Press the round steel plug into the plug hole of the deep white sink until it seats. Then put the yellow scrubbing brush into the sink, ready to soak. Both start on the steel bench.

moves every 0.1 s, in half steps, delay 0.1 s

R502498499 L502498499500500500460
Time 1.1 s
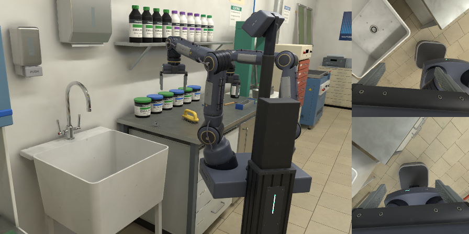C517 R576590660500600500599500517110e638533612 L499574620500600500599500517110e545531558

R514498503 L499506510502498500460
R530500514 L493516527502498500460
R551500526 L487532550504496501500
R568500534 L482542572506494501500
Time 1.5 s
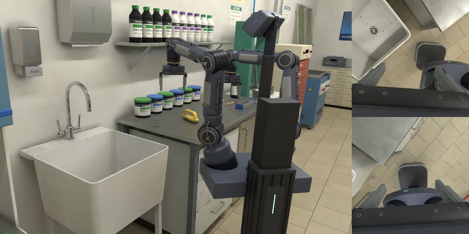C517 R580590661500600500599500517110e640533612 L498576623500600501598500518107e543531559

R570498534 L480552588507492504460
R553498526 L478554594507492504460
R533498515 L475558597510492502473
L475558599510492502500
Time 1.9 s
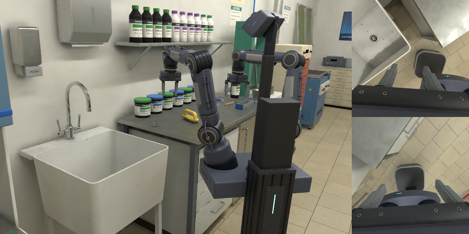C517 R592590668500600500599500517110e646532612 L493587642498600504597501523049e527532565

R504498499 L476556595510492502500
L477556597510490502500
L478554595509490504500e414554571
L477556597509492504500
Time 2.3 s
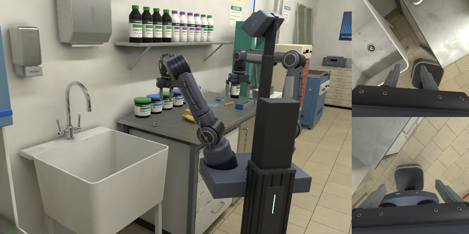C517 R593590668500600500599500517110e647532612 L488600662496599510595501530044e504540577

R500500498 L476556595507492504500
L475556597507492504500
L477556597509492504500
L475556597510492502500
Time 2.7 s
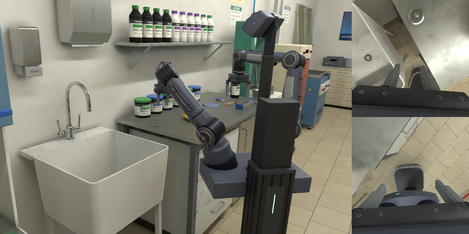C517 R593590668500600500599500517110e647533612 L483612682494599514594501535044e492552593

L476554595510492502500
L475556597509492504500e488564586
L476556595509490504500
L474556593507490504500
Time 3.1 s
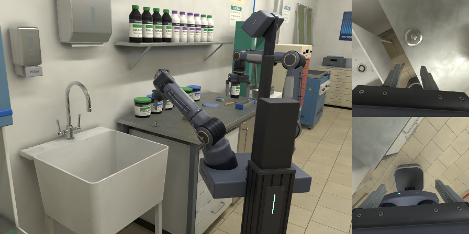C517 R593590668500600500599500517110e647533612 L477625705491598520591500542044e488567615

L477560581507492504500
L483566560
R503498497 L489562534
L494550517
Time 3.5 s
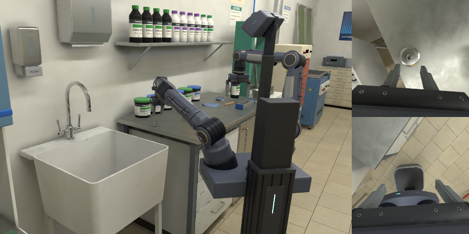C517 R593590668500600500599500517110e647533612 L473639718489597522589500545044e490579627

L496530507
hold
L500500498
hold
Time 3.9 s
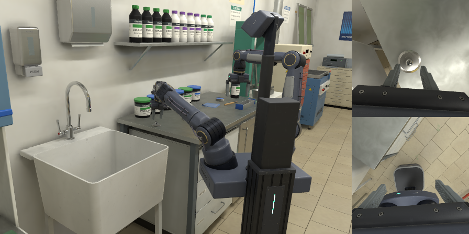C517 R593590668500600500599500517110e647532611 L472643719489597523589500545044e490581628

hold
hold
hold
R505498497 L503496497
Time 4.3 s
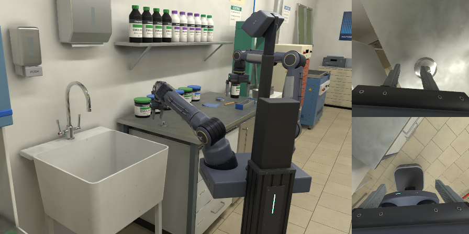C517 R593590668500600500599500517110e647533612 L472643719489597523589500545044e490581628

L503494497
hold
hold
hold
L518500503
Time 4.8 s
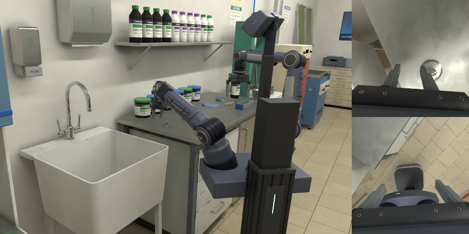C517 R593590668500600500599500517110e648532611 L472642719489597523589500545044e490580628

L538502506
L562504510e512496509
L573506513e515498514
L566514515e516504519
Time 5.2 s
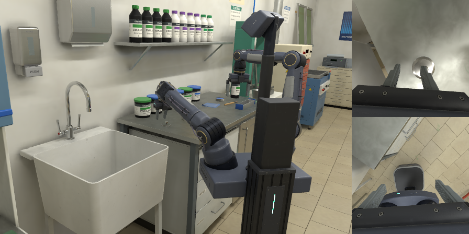C517 R593590668500600500599500517110e648532611 L481643720489597523589500545044e491579629

L544524513
L520528509
L507528506
L500524502
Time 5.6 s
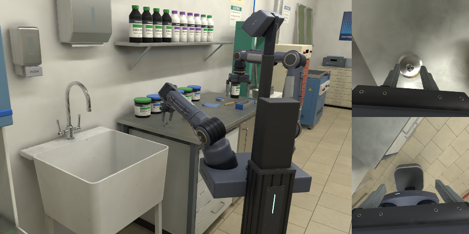C517 R593590668500600500599500517110e648532611 L489649723488597523589500545044e493581632

L500522502
L500514500
hold
hold
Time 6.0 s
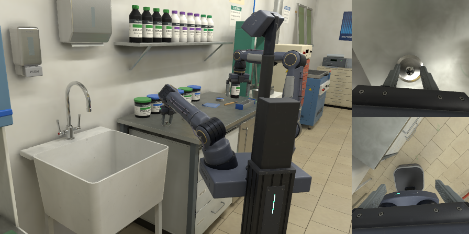C517 R593590668500600500599500517110e648532611 L488653724489597523589500545044e493583633

L502496499502500500460
L502498499502500500460
L500498498500500500460
hold
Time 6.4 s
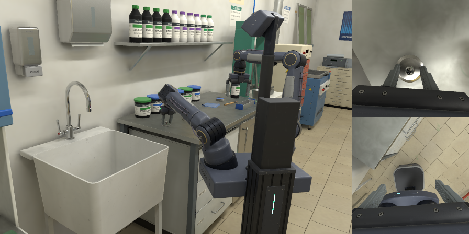C517 R593590668500600500599500517110e648532611 L488653724488597523589500545043e493583633

hold
L502498499500500500471
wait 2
L502496499
L501484494
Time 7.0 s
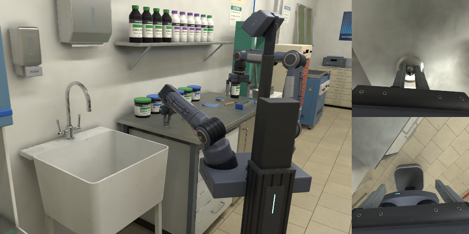C517 R593590668500600500599500517110e648532611 L488653724489597523589500545019e493583633

L498470491
L496456484
L496448483
L496450484
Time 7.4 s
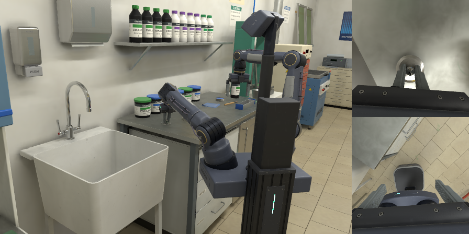C517 R593590668500600500599500517110e648532611 L487646722489597523589500545019e493578630

L499466489
L500482494
hold
hold
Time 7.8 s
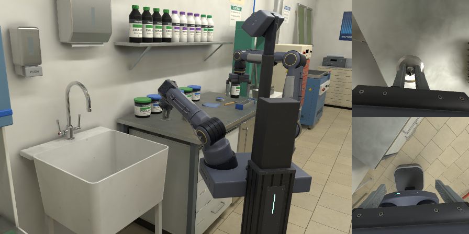C517 R593590668500600500599500517110e648532611 L487641720489597523589500545019e493576629

hold
L486498482500496500500
L471498462500492500500e477492469
L449496440502490500500e466482448
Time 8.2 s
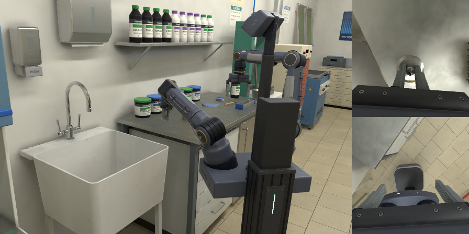C517 R593590668500600500599500517110e648532611 L486640719488597523589500546019e493576628

L436496426500488500500e465476435
L429496416500484500500e468472432
L426496411500484500500e471474429
L424496410500484500500
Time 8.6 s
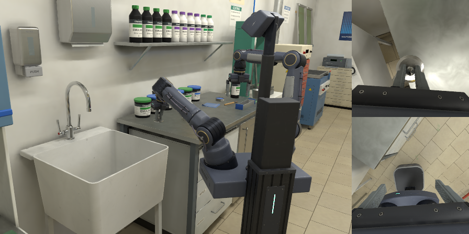C517 R593590668500600500599500517110e648532611 L473640705486597522585500553019e485571615

L425496413498484500500
L425496413498484500500
L424496410500484500500
L426496411500484500500
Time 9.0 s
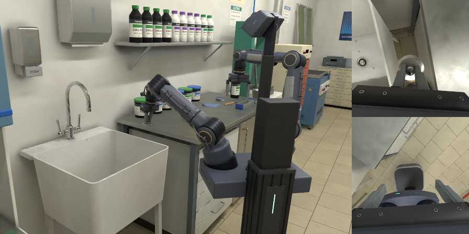C517 R593590668500600500599500517110e648532611 L455640685484597520577500564019e481564597

L424496410500484500500e492488442
L423496412500484502500e491492446
L425498413500484502500
L424498410500482500500
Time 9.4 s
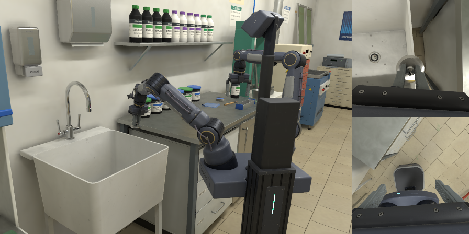C517 R593590668500600500599500517110e648532612 L439640667481597518569500572019e480562586

L426502411500482500500
L424512410500482500500
L429524414500482502500
L432542419500480502500
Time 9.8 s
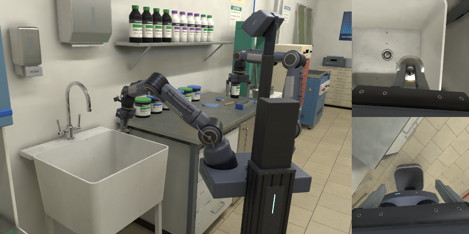C517 R593590668500600500599500517110e648532612 L425641651480597516561500579019e479562580

L437558424500478500500e475534477
L448572435500480500500e470544482
L457586443500480500500
L468596457500480502500
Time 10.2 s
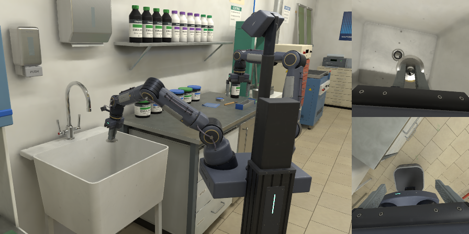C517 R593590668500600500599500517110e648532612 L410655634478597512547500588019e473570575

L476604465500482502500
L484610473500484502500
L487610478500484500500
L490608481500484500500e472568511
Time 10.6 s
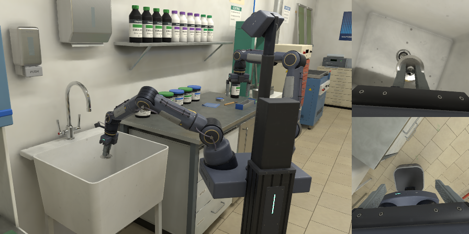C517 R593590668500600500599500517110e648532612 L405675628476597509537500593019e469578576

L490612481500482500500
L490610481501484502500
L490610481501484502500
L490606481500484502500
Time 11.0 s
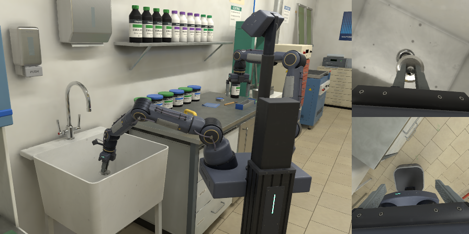C517 R593590668500600500599500517110e648532611 L403698624475597506525500597019e464593579

L492600483500486500500
L495576486500490500500
L497552489500492500500e498552501
L497524495
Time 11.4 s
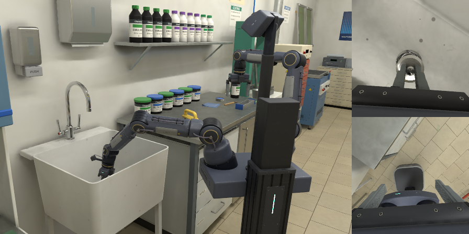C517 R593590668500600500599500517110e648532611 L401720621475597504515500599019e461611583

hold
hold
hold
hold
L504518501
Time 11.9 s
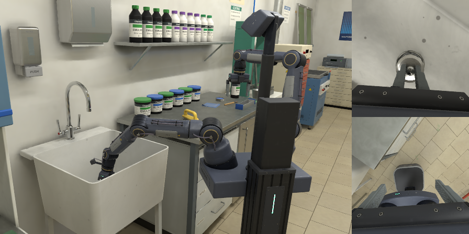C517 R593590668500600500599500517110e648532611 L400722621475597503514500599019e461613583

L504538501
L504548501
L502542500
L504534501
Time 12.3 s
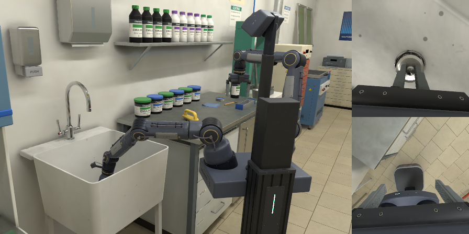C517 R593590668500600500599500517110e648532612 L401729621475597503514500599019e462618584

L504524501
L502518500
L500516498
L500508498
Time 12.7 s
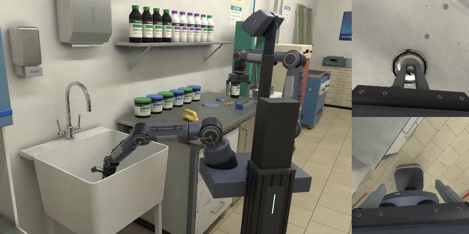C517 R593590668500600500599500517110e648532612 L401735621475597503514500599019e462624586

hold
L502508499
hold
hold
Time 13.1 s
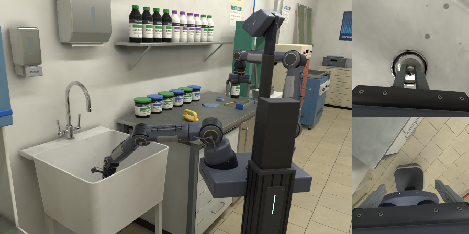C517 R593590668500600500599500517110e647532612 L401735621475597503514500599019e462625586

L502502499
L502498499
hold
L502496499500500500517
hold
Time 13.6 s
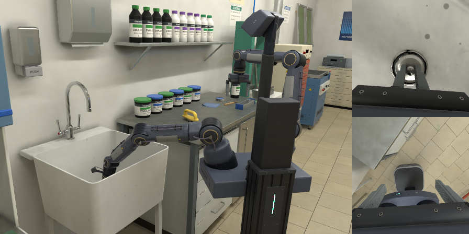C517 R593590668500600500599500517110e647532612 L401735621475597503514500599019e462624586

hold
hold
L500498498
hold
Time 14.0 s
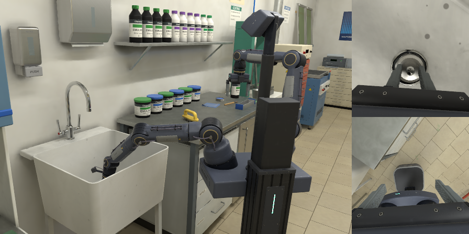C517 R593590668500600500599500517110e648532612 L401735621475597503514500599036e462624586

L502496499
L504484499
L504468499
L504450499
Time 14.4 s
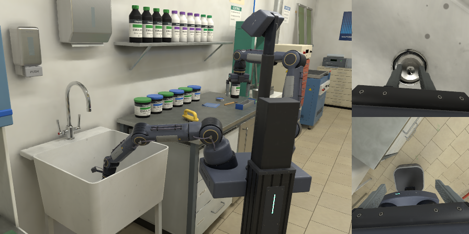C517 R593590668500600500599500517110e648532612 L401734621475597503514500599036e462623586

L507444498
L507450498
L507462498
L504480499
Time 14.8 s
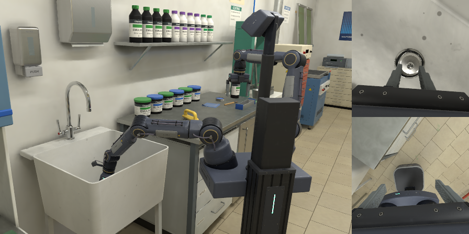C517 R593590668500600500599500517110e648532612 L402724621474597503514500599036e461613585

hold
hold
hold
hold
L506478501502502500520e500484492
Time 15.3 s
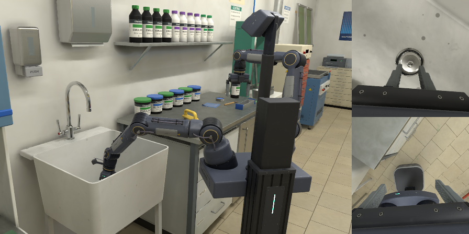C517 R593590668500600500599500517110e648532612 L402722621475597503514500599036e461610584

L512454503501504502500e501460488
L517424504501506502500e506430483
L521406505501510502500e513414483
L523394506501512502500e518408480
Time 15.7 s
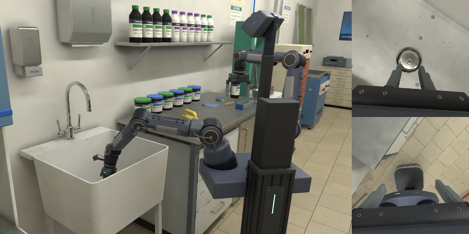C517 R593590668500600500599500517110e648532611 L404714622474596505516500599036e462602582

L527392507501512502500e524410477
L527390507501510502500e529414476
L527390507503510503500
L527390507503512503500
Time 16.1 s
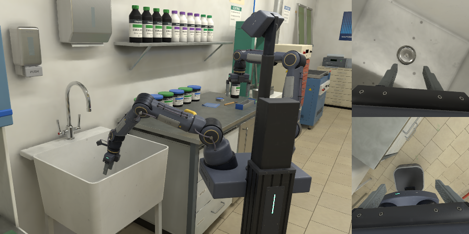C517 R593590668500600500599500517110e648533612 L409692623472596508524499597056e467583578

L529388507501512502500
L533390515501512502500
L536392520501512502500
L545398526501512502500e545440485
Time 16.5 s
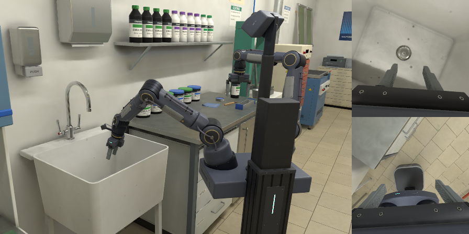C517 R593590668500600500599500517110e648533612 L415670625470595512532498595056e476567573

L551408534501514502500
L558416546503514503500
L565424554503514503500
L571438562503512503500
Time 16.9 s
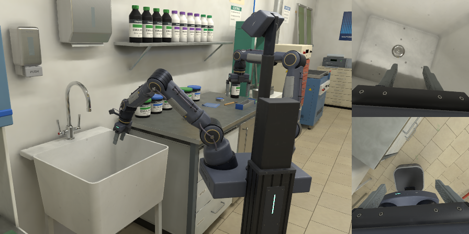C517 R593590668500600500599500517110e647532612 L426649634470594517542498591056e488552572

L575448569501514502500
L580462574501514502500
L578474574503512503500e512492519
L580480574503510503500e503498521
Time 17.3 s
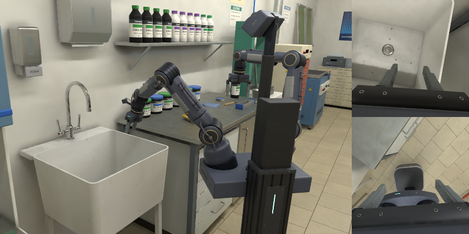C517 R593590668500600500599500517110e647532612 L442639649469593521551497586056e493548576

L580484576501512502500
L581484579501512502500
L581486579503512503500
L581484579503512503500
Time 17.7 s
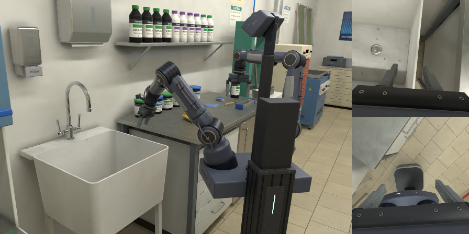C517 R593590668500600500599500517110e647532612 L456637662469592524557497582056e493548580

L581486579503512503500
L579486578501510504500e492518554
L583484579501510504500e493522558
L583484579503512503500
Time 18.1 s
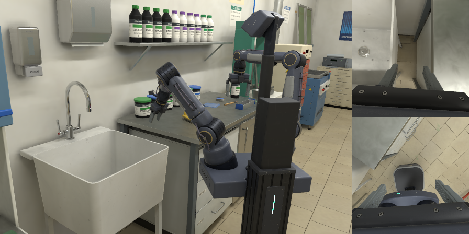C517 R593590668500600500599500517110e648532612 L472634679469591528563498578056e492551590

L581484579503512503500
L581486579503512503500
L580486576501512502500
L583484579501512502500
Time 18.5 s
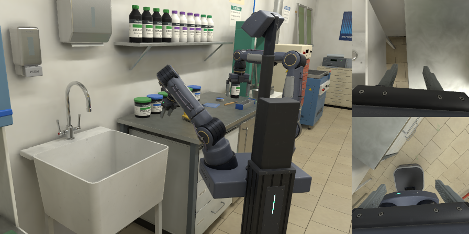C517 R593590668500600500599500517110e648532611 L491631697470590532570498571056e494556607

L581484579503512503500e522530576
L581486579503512503500e526532575
L581486579503512503500e536532575
L581484579503510505500e545532573
